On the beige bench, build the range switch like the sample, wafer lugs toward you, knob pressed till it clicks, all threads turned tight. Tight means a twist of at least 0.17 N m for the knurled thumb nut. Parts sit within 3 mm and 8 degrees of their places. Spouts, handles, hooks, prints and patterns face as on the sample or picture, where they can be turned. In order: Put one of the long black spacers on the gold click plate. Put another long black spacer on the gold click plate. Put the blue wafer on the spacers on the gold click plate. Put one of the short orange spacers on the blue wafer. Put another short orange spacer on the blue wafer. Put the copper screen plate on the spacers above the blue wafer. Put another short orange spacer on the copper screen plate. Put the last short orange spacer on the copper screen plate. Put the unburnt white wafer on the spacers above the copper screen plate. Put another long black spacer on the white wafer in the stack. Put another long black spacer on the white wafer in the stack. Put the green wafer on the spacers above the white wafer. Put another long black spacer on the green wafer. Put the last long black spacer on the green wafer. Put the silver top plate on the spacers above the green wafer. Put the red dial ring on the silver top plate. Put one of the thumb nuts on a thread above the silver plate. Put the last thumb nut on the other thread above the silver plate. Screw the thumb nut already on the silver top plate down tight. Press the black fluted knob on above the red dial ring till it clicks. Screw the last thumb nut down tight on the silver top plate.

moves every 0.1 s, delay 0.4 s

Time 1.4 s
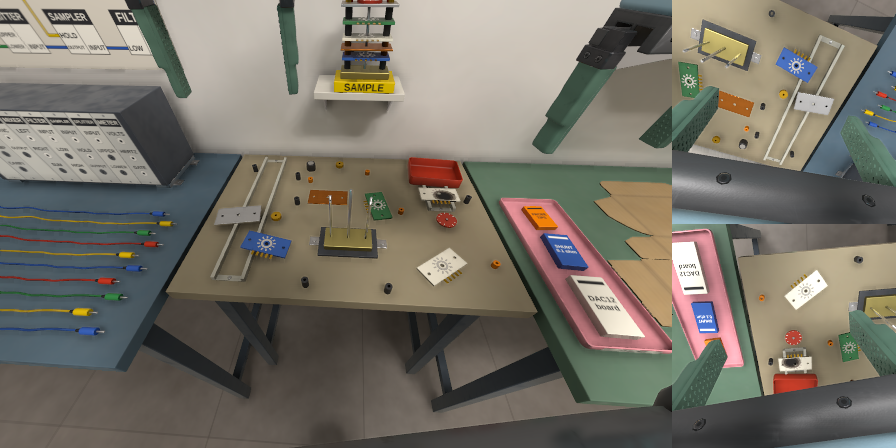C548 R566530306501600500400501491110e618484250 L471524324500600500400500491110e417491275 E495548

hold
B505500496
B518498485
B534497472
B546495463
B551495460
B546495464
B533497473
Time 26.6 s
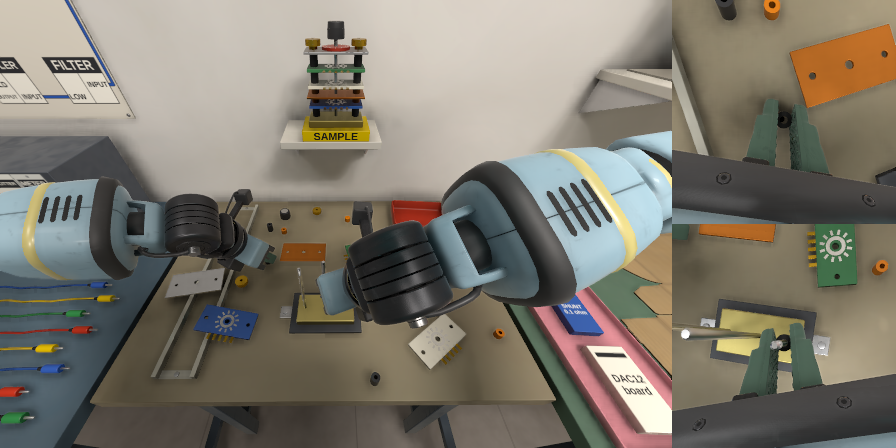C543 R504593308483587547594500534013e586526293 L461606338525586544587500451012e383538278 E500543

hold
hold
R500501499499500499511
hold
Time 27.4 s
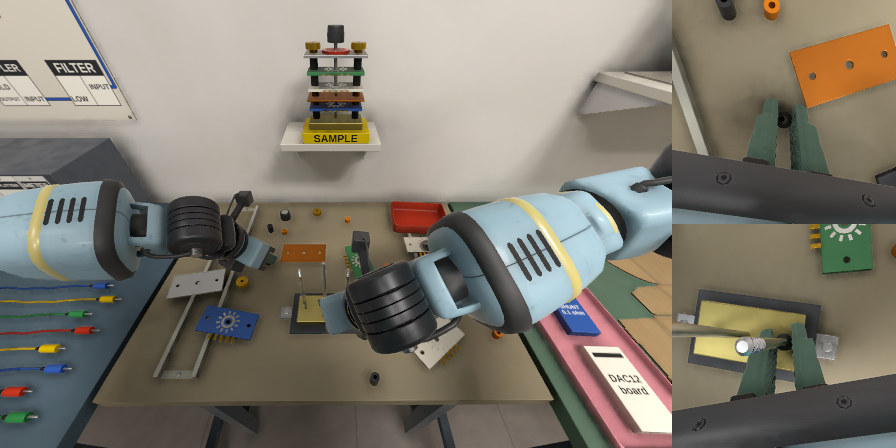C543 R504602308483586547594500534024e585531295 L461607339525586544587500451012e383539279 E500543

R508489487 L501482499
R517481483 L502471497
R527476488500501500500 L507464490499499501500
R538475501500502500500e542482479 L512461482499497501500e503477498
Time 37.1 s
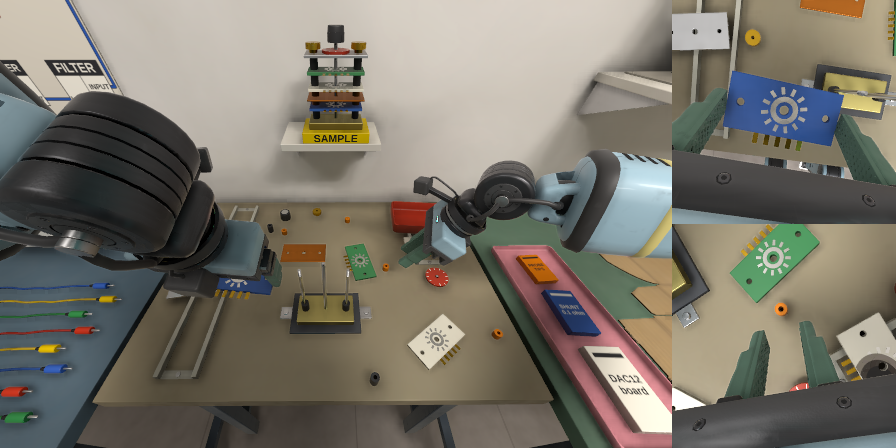C543 R531597332452587513528501596029e616537279 L471568300498594534600503495097e398506280 E500543

R500500500500500500500 L521508499e523499506
L507511500
L500508500500500500500
hold
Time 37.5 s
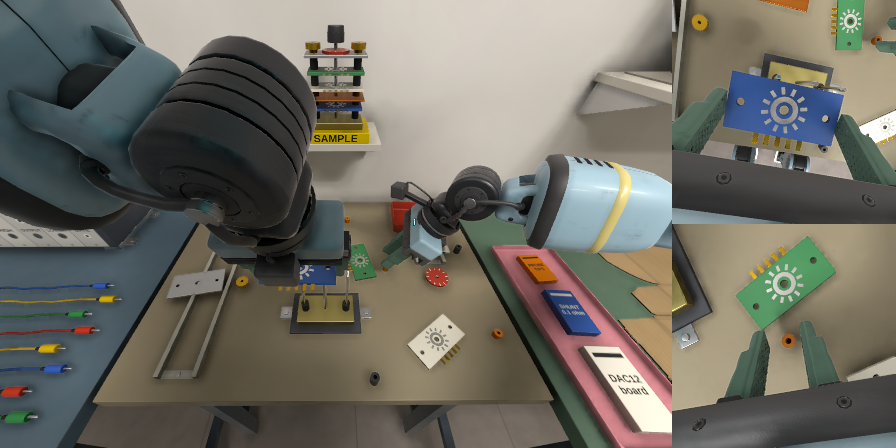C543 R526599333451586513525500597029e613538281 L489564299500594534600501499097e413502284 E500543

R501500500
hold
hold
R500504500 L500500503
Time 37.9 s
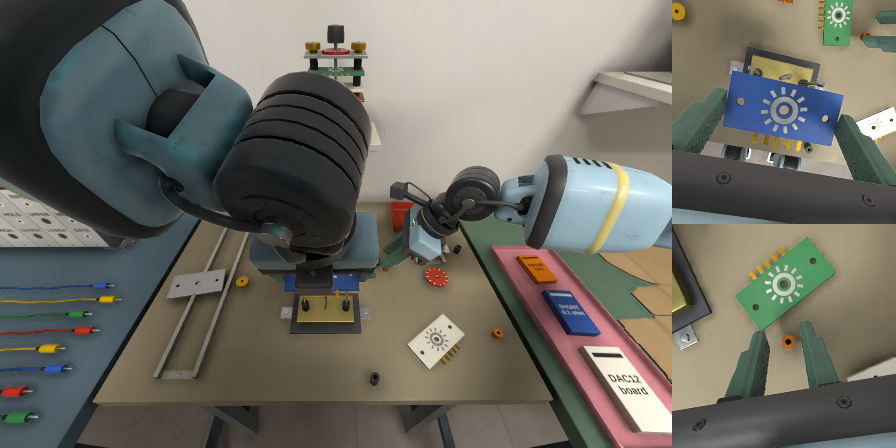C543 R526599333451587513525500597029e613538281 L494567299500594534600500501097e419503286 E500543

R500508500 L500500507
R499513500 L500500513
R499516500 L499500517
R500514500 L499501515
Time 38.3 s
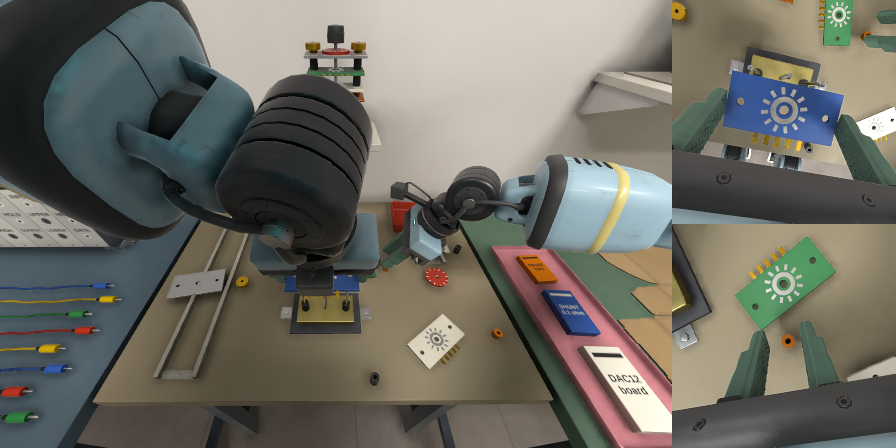C543 R526599333451586513525500597029e613538281 L494567299500594534600500501097e419503287 E500543

R500509500500500500471 L500501510
L500503505
R500501500 L500506501
L500510500
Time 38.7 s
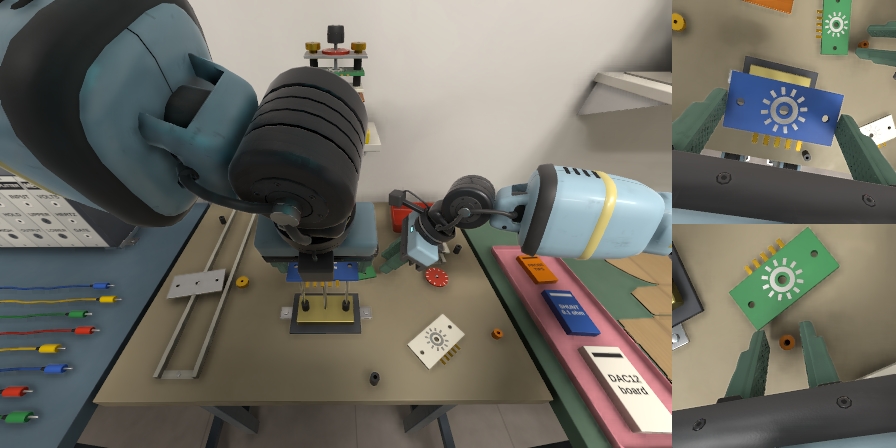C543 R526604333452587513525500597029e612540282 L494567304500594534600500501097e418504287 E500543

L500512500
L500514500
L500517500
L500523500
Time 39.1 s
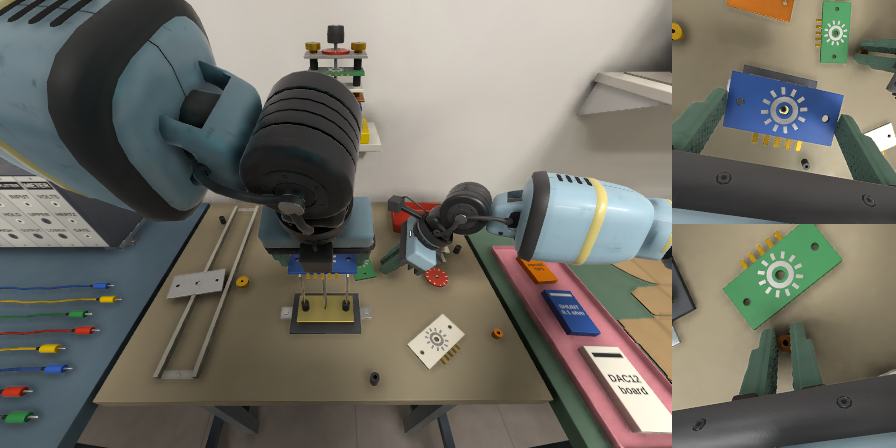C543 R526607334452587513525500597013e612541282 L494569307500594534600500501097e418506288 E500543

L501530500
L500536500e505515507
L500539499
L500534499
